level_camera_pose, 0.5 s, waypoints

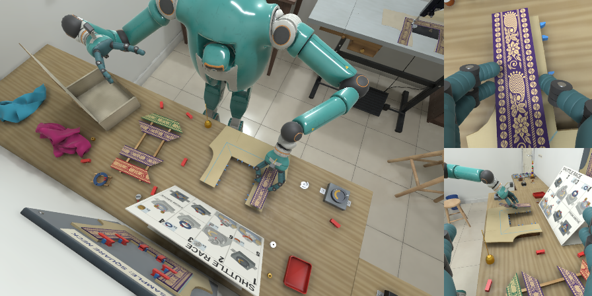R -330 505 541, 80 16 -58, -59 -1 -81, 126, tips 0 -75 146, 12 74 147, -12 74 147. L 174 787 203, -27 79 -56, -80 14 59, 41, tips 0 30 145, 12 -26 146, -12 -30 147. Base. Camera 858, 0 91 41, 100 0 0
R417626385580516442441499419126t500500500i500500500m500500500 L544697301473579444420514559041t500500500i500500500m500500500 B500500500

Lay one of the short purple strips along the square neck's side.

L540701301472578444420513559026t500497499m500505499
